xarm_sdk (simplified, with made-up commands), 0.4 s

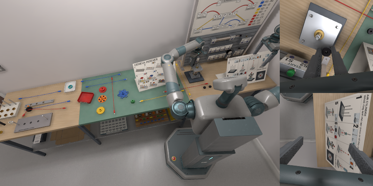R 484 -472 346, 0 0 -100, 100 0 0, 128. L 661 -25 159, 0 0 -100, -65 76 0, 25. Base. Camera -378 445 1192, 58 6 -82, -2 -100 -8
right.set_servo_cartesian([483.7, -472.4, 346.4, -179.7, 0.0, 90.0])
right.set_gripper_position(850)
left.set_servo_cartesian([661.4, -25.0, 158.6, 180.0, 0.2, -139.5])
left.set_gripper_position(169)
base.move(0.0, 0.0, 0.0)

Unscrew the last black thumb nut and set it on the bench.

right.set_servo_cartesian([483.8, -472.4, 346.2, -179.7, 0.0, 90.0])
left.set_servo_cartesian([661.5, -25.2, 158.6, 180.0, 0.2, -81.0])
left.set_gripper_position(0)
